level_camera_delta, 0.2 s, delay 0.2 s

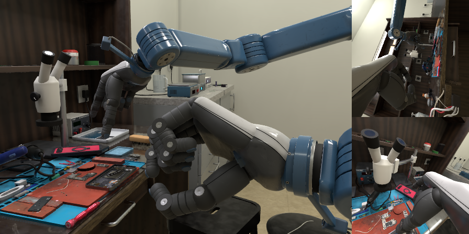R -210 154 796, -40 92 -2, -44 -18 88, 93, tips 22 -12 176, 22 144 178, 8 62 106, -14 57 94, -30 55 85. L -42 166 389, -89 45 2, 25 54 -81, 3, tips 25 -49 155, 25 -84 157, 9 -62 105, -14 -57 94, -30 -56 85. Camera 307, 0 18 98, 100 0 0

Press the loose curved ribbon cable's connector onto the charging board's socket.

R493508499496502500476t500517501i500484500m500500500r500500500l500500500 L483500516480502512501t500499500i500500500m500500500r500500500l500500500
